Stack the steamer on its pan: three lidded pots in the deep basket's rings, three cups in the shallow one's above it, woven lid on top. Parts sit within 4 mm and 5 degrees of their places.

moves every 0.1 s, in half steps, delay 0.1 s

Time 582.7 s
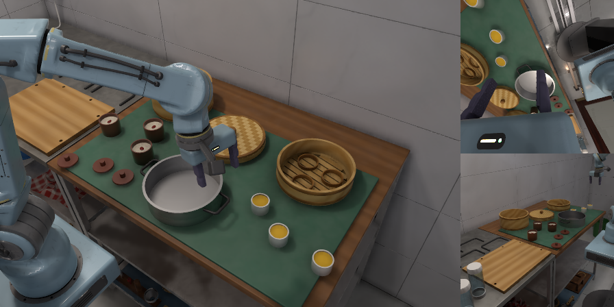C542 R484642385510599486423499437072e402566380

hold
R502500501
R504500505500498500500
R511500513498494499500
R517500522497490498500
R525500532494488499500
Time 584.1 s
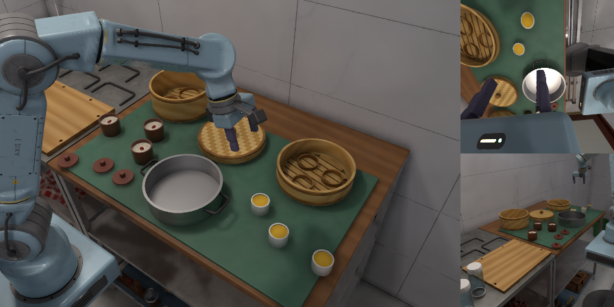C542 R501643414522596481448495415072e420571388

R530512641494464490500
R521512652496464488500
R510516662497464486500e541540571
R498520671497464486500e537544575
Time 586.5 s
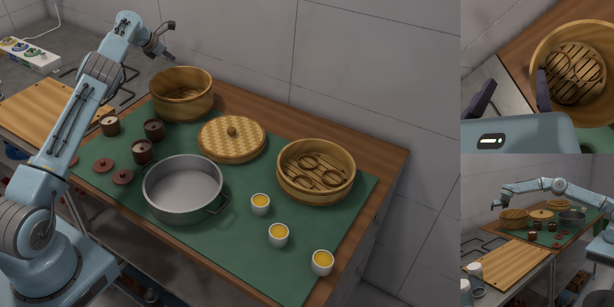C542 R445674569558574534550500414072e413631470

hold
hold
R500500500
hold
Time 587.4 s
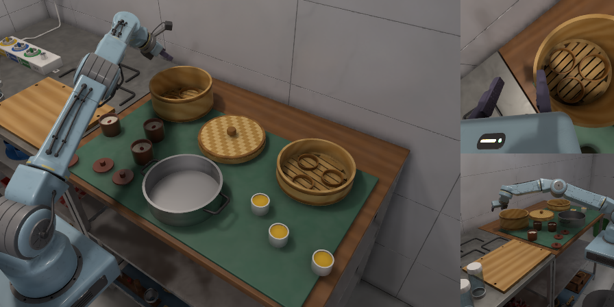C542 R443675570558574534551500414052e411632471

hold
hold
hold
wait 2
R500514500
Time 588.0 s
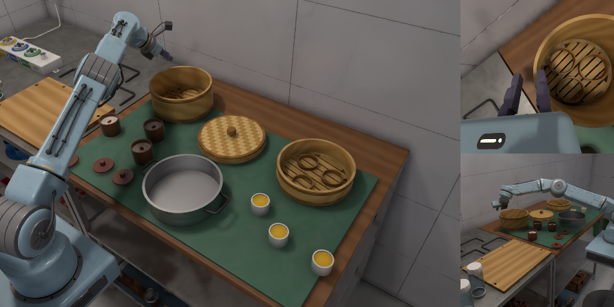C542 R443675570558574534551500414024e411632471

R500532500
R500554500501498498500
R499564502e514524504
R498556503500500500500
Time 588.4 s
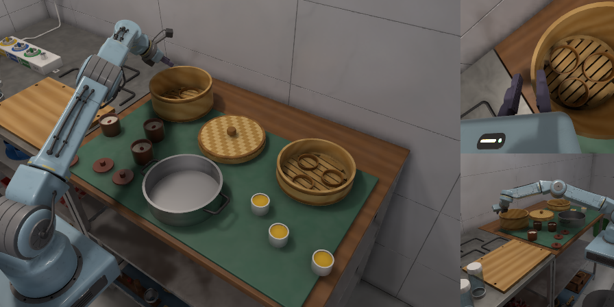C542 R442684570559573535552500414024e412634472

R498538508
R497518505
R498512503
hold
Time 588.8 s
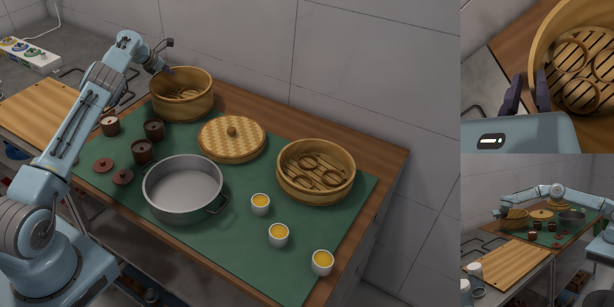C542 R442691571559573535551500414024e413639473

hold
R500500500500500500475
hold
hold
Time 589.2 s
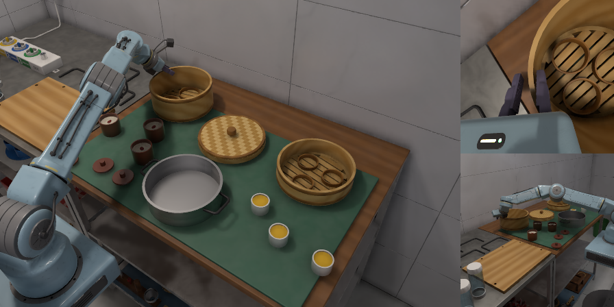C542 R442691572559573535551500414019e412640473

hold
hold
hold
hold
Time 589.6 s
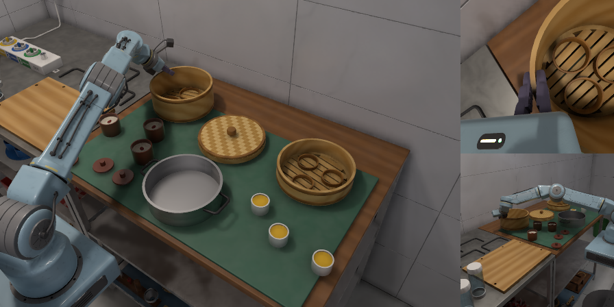C542 R442691572559573535551500414007e412640474

hold
R500486500
R500468496
R503440479500502500500
R506420459498506499500
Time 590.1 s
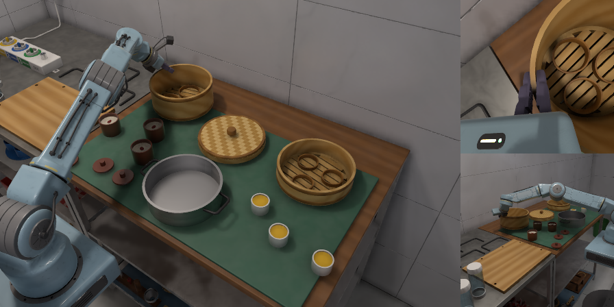C542 R442687571558573535551501414006e413638473

R510422436497506498500
R513436417497506498500e538400436
R516450403497506498500
R515460397498506499500
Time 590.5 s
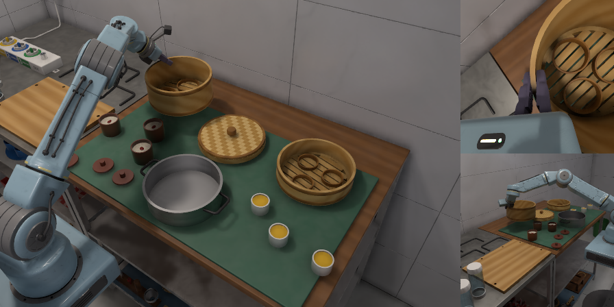C542 R444672556560573533547500412006e418618463

R513470396498508499500
R516474395496508500500
R517480394496506500500e517434424
R517484394497506498500e516440423
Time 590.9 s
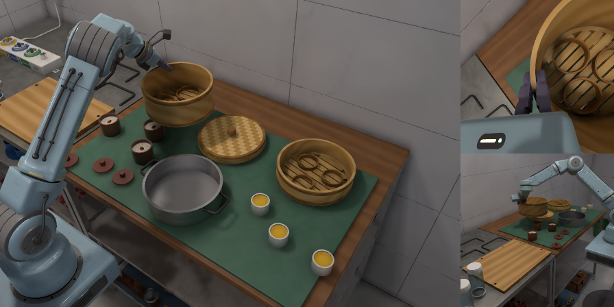C542 R448666534562573529543500410006e424600446

R517488394497506498500
R515492393498506499500
R516494391498508499500
R515496393496508500500
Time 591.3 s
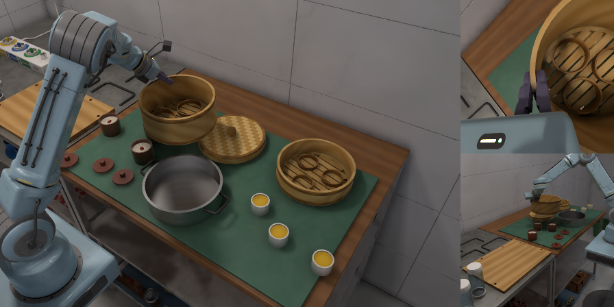C542 R451664510563573527539500408006e426587429

R515498393496506500500
R515500393497506498500
R516504391497508498500e477466433
R515508393
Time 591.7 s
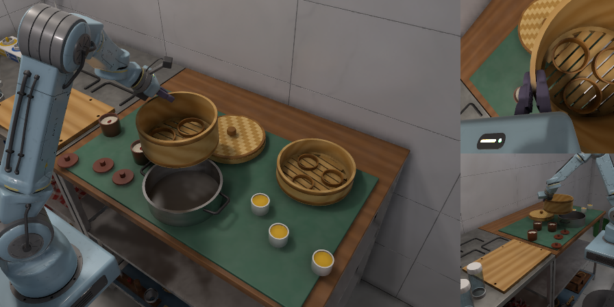C542 R454664487565573523534500406006e421577413

R517512398497506501500
R514516406497506501500
R509518433497506498500
R505516461
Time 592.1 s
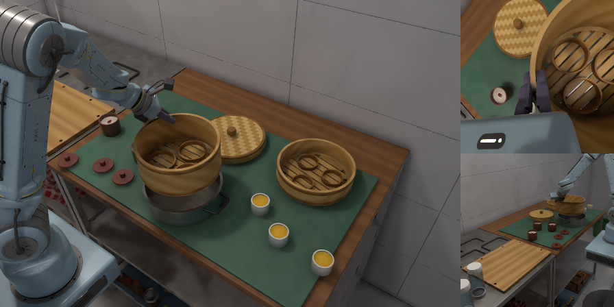C542 R458667466565573521530500405006e416571400

R502508485
R501502494
R500500500
R500500500496500500500
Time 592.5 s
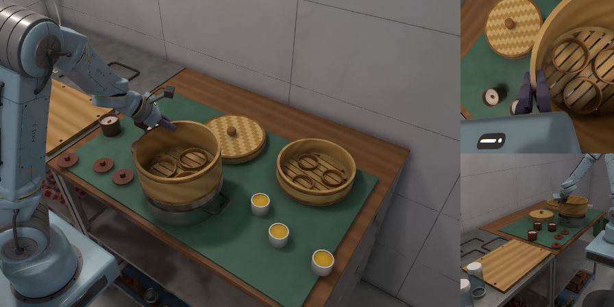C542 R458669463566573520529499404006e415571399

hold
hold
hold
R499514502
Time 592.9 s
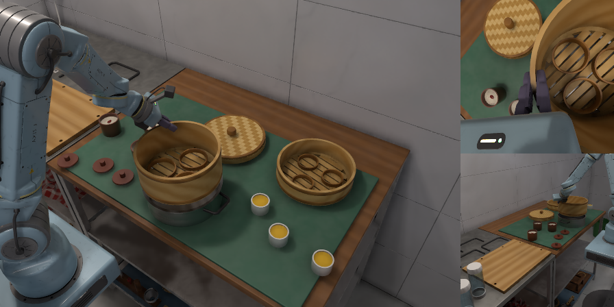C542 R458669463566573519529498404006e415571399

R499528502497500498500
R499534502
R498528499496500500500
R499520497
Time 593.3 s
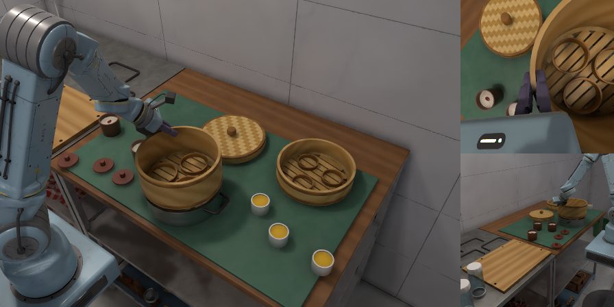C542 R458675463566573519530498404006e419573403

R499512497
R498504499
hold
hold
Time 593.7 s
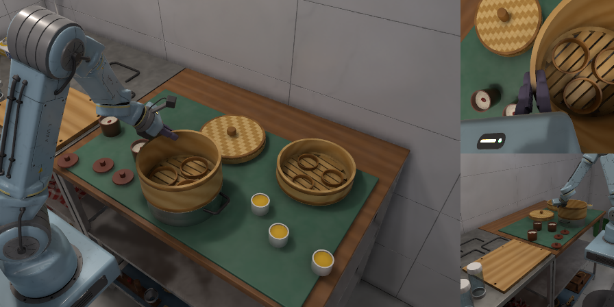C542 R458677463566573518530497405006e422575405

R500502500500500500516
hold
hold
R500500500
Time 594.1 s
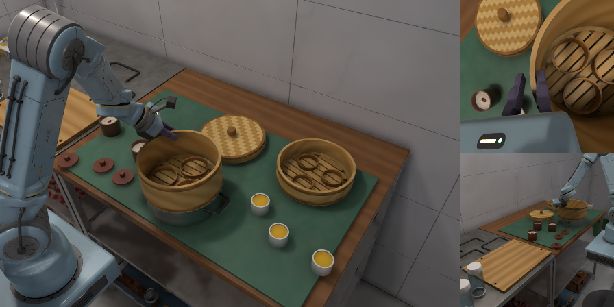C542 R458677463566573518530497405023e422575405

hold
hold
R502496497
R501492494
R501486494
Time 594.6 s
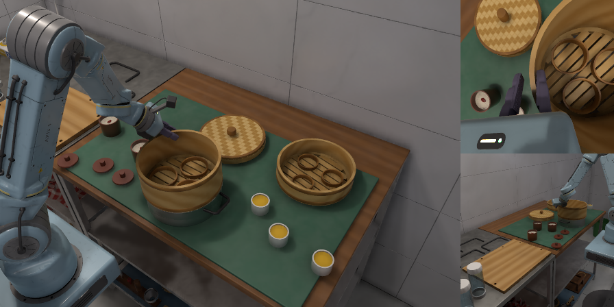C542 R458677462566573518530497405023e422575404

R500478496
R498466499
R490458501
R466464510500500504500
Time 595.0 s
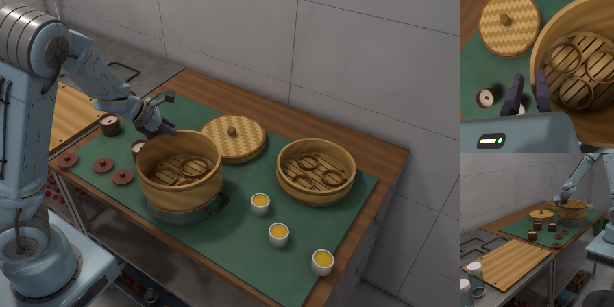C542 R458671462566573518530497405023e417572401

R438480519500500507540e473490495
R419506526499498509540
R415530526498498508540
R423556524498498508538
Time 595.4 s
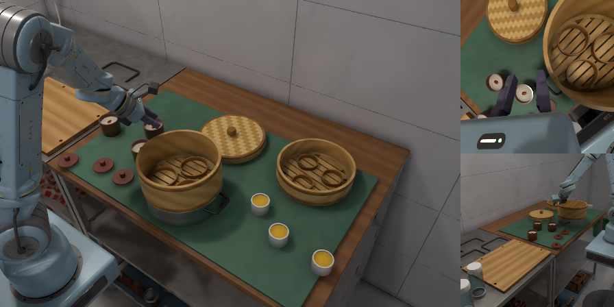C542 R444669466562576518531498405040e411570400

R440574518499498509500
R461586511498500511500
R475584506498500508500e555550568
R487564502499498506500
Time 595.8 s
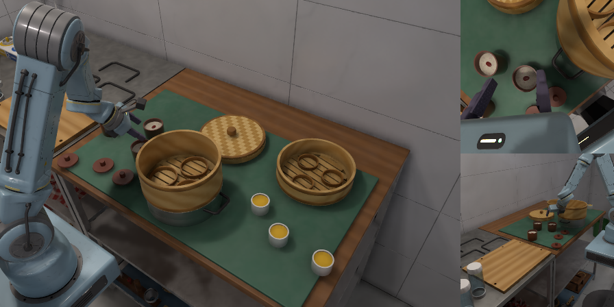C542 R432685470557581518531499405072e419577414

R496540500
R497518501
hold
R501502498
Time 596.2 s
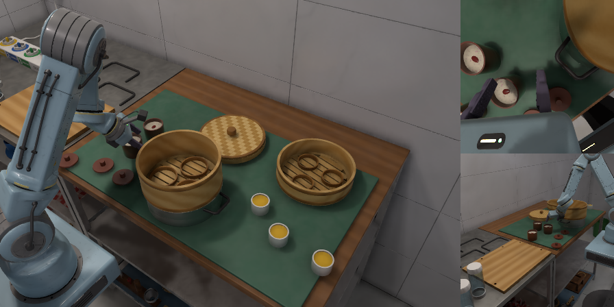C542 R431693470555582518532499405072e425583422

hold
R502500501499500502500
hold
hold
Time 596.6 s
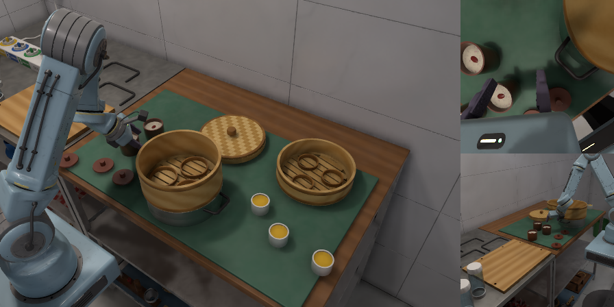C542 R431693470554582518532499405072e426583422

hold
R494494506500496500500
R486490515500490500500
R468494534502484501500
R455506548502478501500
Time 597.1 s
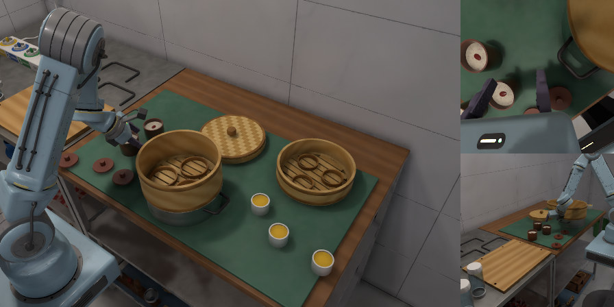C542 R430692471554582519535499406072e425583421

R455518548500476500500
R467524536500480500500
R483532520e515530537
R496538507
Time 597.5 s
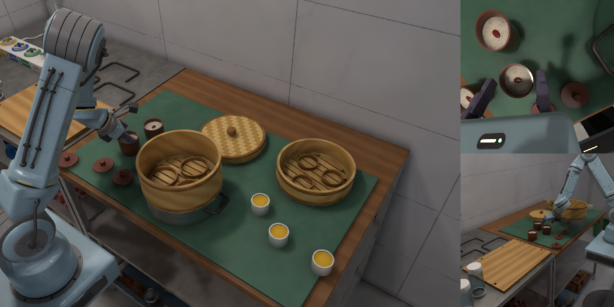C542 R421695481550582528550500413072e424586429

R499532502
R497520501
R499512502
R499508502500498500500
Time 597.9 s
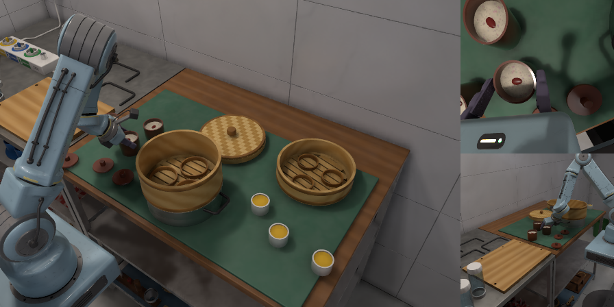C542 R420701482549582529550500414072e426591435

hold
R500500500
R502500501500500500483
hold
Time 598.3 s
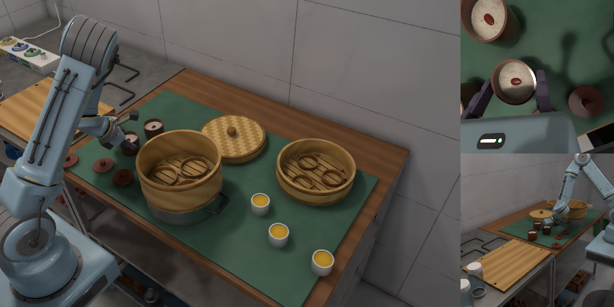C542 R420702482549582529551500414072e427592436

R500500500
hold
hold
hold
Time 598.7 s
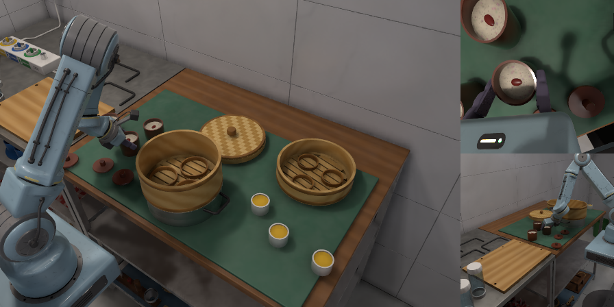C542 R420702482549582529551500414065e427592436

hold
hold
R500486500
R501468498500502500500
R506440494
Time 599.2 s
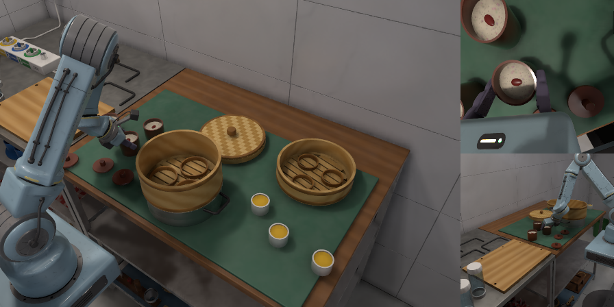C542 R420702482549582529551500414065e426592435

R513418489502502501500
R526406480502504501500e470436405
R536408475500504500500e467442403
R547412468500504500500e456446402
